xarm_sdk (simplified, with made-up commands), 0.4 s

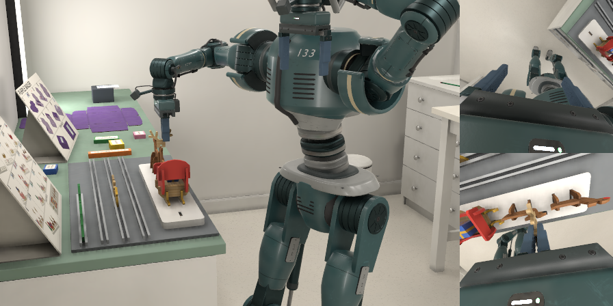R 233 -417 158, 0 0 -100, -40 -92 0, 6. L 237 166 431, 0 0 -100, 0 -100 0, 110. Base. Camera 1205 1122 620, -60 -75 -27, -78 62 -1
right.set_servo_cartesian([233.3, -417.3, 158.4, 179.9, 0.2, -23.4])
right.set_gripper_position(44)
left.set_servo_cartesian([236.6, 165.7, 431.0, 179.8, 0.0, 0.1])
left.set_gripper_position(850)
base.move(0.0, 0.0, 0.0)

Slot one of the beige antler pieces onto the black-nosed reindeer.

right.set_servo_cartesian([233.2, -417.2, 148.0, 179.9, 0.2, -23.5])
right.set_gripper_position(0)
base.move(-0.1, -0.1, 0.0)
